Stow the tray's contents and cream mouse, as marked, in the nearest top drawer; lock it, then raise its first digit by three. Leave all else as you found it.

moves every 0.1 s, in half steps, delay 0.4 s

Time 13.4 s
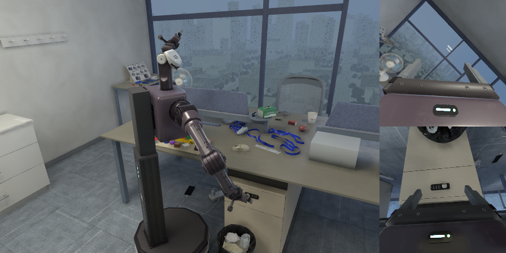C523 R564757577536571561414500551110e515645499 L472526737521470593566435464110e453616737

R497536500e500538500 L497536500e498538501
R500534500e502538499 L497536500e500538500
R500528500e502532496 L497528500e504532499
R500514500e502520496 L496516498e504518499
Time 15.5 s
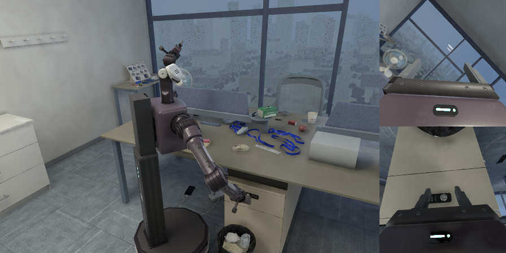C523 R573774596536571561414500550053e519672507 L472543737521470593566435464110e454633737

R504498507
hold
hold
R500500500500500500466
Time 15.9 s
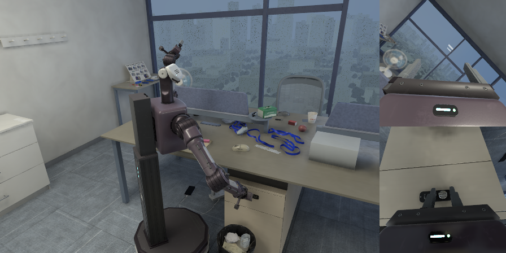C523 R577774603536571561414500550034e520676512 L472543737521470593566435464110e454633737

hold
hold
hold
hold
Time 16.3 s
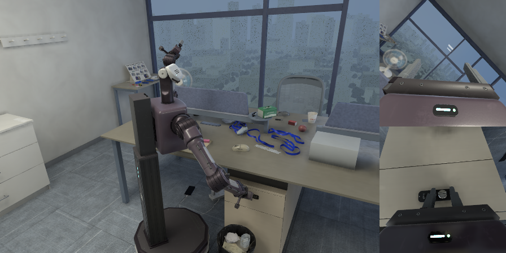C523 R578774604536571561414500550034e521676512 L472543737521470593566435464110e454633737

hold
R496498498
R491498492
R485498482
R474498462
R460498439
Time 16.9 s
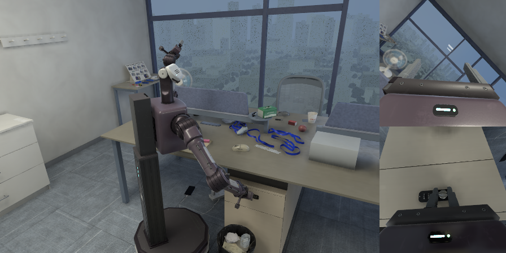C523 R578774604536571561414500550023e521677512 L472543737521470593566435464110e454633737

R449498420
R446498415
R445498411
R445498411e491450464
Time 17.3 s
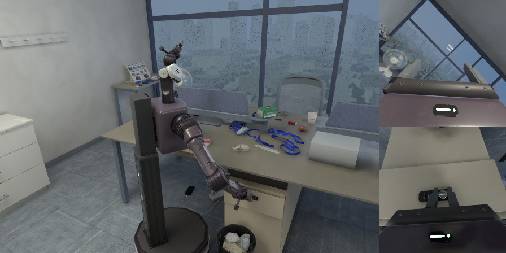C523 R575774599536571561414500550023e520675510 L473543738521470593567435464110e454633737

R443498409e493450469
R443498409e491454474
R443498409e491460479
R443500409e492464484
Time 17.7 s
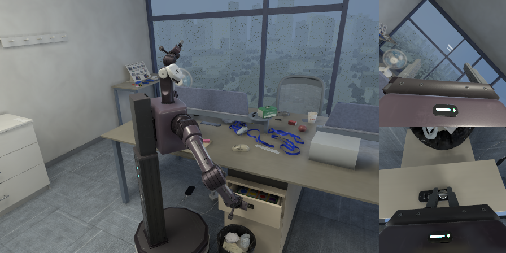C523 R564774579536571561414500551023e515665500 L472543737521470593566435464110e454633737

R443500409e495470488
R444500414
R452500426
R460500439
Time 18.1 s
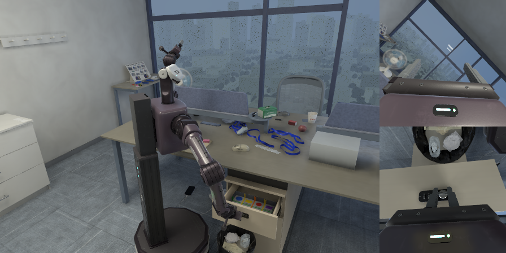C523 R552774559536571561414500551023e513655494 L472543737521470593566435464110e454633737

R469500453
R474500462
R480500473
R483500480
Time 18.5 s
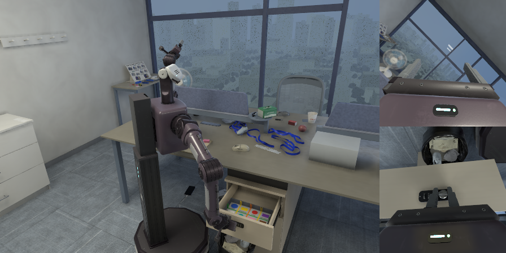C523 R541774541536570561414500551023e511649491 L472543737521470593566435464110e454633737

hold
R495500497
hold
hold
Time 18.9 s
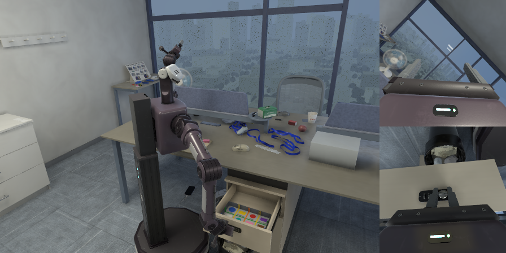C523 R537774533536570561414500551023e510649491 L472543737521470593566435464110e454633737

R496500498500500500517
hold
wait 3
R500498500
R497494497
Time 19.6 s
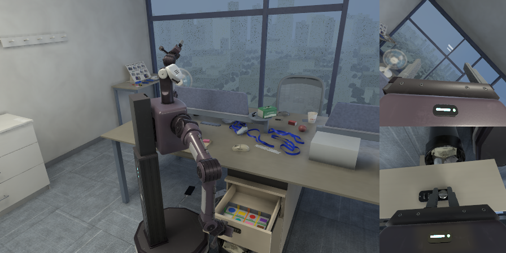C523 R536774533536570561414500551023e510649491 L472543737521470593566435464110e454633737

R493488488
R489472480494500502540
R486452480489500506540
R493434488483500511540
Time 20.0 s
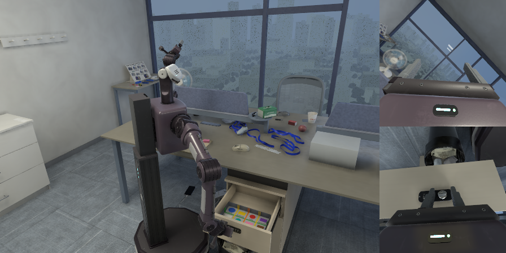C523 R536774532536570561414500551040e510649490 L472543737521470593566435464110e454633737

R500422497474500516540
R512424511470500517528
R522436523470500517500
R535454533470498520500
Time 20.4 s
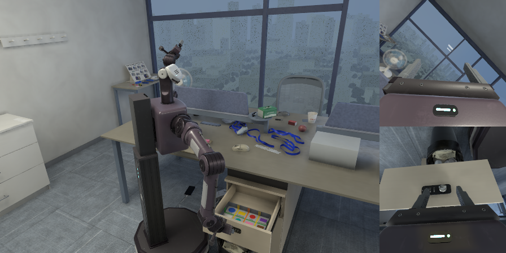C523 R533766528534575557414500551075e513640490 L472543737521470593566435464110e454634737

R548470543470498520500
R554482546471500519500
R555490545473500517500
R552492540474500516500
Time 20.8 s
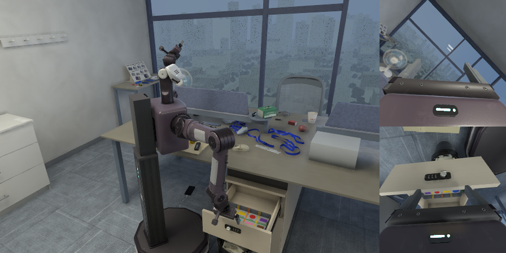C523 R537751532522590538414500551110e523616495 L472543737521470593566435464110e453634737

R542492532479500512500
R533492524484500508500
R530494517484500508500
R524494516486500509500
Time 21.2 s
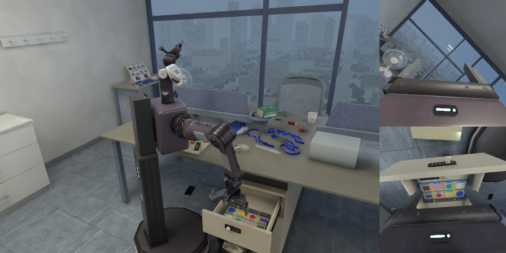C523 R548747541511597520414500550110e524612497 L472543737521470593566435464110e454633737

R516496516488500507500
R510496512491498505500
R504498507497498503500
hold
